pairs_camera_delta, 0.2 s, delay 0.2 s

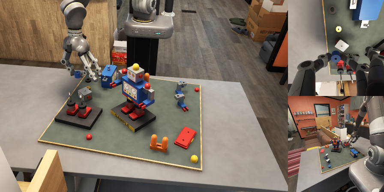R -311 -112 1107, -8 87 49, 97 18 -16, 23, tips 0 -25 175, 30 98 175, 0 21 177, -30 102 174. Base. Camera 752, 5 -80 -60

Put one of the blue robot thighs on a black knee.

position x=+2 y=+0 z=-82 rotation rx=-0.3 ry=+9.6 rz=+7.5 grip=-15 thumb thumb_x=+0 thumb_y=+11 thumb_z=-4 index index_x=+0 index_y=-3 index_z=+2 middle middle_x=+0 middle_y=-19 middle_z=-7 ring ring_x=+0 ring_y=+6 ring_z=-5 | base forward=+0 left=+0 turn_left=+0.0
